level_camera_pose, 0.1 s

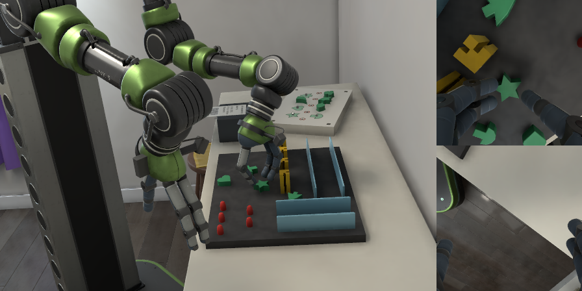R -129 482 755, 0 100 0, 63 0 -78, 126, tips 0 -75 146, 12 74 147, -12 74 147. L 34 602 1098, 1 100 0, -83 1 -56, 26, tips 0 22 146, 12 -21 147, -12 -21 147. Base. Camera 656, -4 42 90, 99 11 0
R468621439500600500563500422126t500500500i500500500m500500500 L509651524501600500417501444026t500500500i500500500m500500500 B500500500

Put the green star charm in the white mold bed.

L509651524501600500418500443026m500501499
